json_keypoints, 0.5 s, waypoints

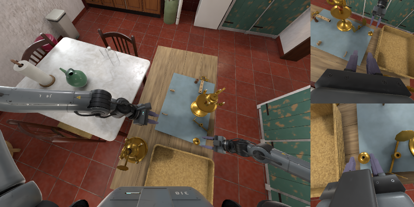R 228 -333 100, 16 62 -77, 97 -25 0, 46. L 340 -2 303, -6 -70 -71, -100 9 -1, 29. Base. Head 0 69. Camera 216 0 853, 36 0 -93, 0 -100 0
{"right": {"points": [208.7, -407.3, 192.5, 196.1, -324.5, 100.6, 259.6, -341.1, 100.3]}, "left": {"points": [347.3, 82.1, 387.9, 316.1, 0.0, 302.6, 364.5, -4.2, 302.9]}, "base": [0.0, 0.0, 0.000], "head": [-0.001, 1.199]}

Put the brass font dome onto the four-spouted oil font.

{"right": {"points": [214.8, -384.4, 141.2, 202.2, -301.7, 49.1, 265.7, -318.2, 49.0]}, "left": {"points": [347.1, 82.2, 387.8, 315.9, 0.0, 302.5, 364.3, -4.2, 302.8]}, "base": [0.1, -0.2, 0.000], "head": [0.001, 1.198]}
